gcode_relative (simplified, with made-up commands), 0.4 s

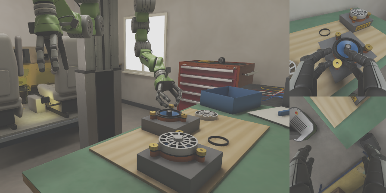R 357 -503 284, 15 2 -99, 78 -61 11, 126, tips 18 -74 147, 18 74 147, -18 74 147, -18 -74 147. L 479 -52 110, 71 -41 -58, -50 -86 0, 28, tips 18 22 147, 18 -22 147, -18 -22 146, -18 23 147. Base. Camera 1002 -805 351, -65 72 -23, 74 67 1

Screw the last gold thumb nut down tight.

T2 G91 G1 X-0.7 Y-0.1 Z16.8 A2.1 B5.7 C1.1 S28.3
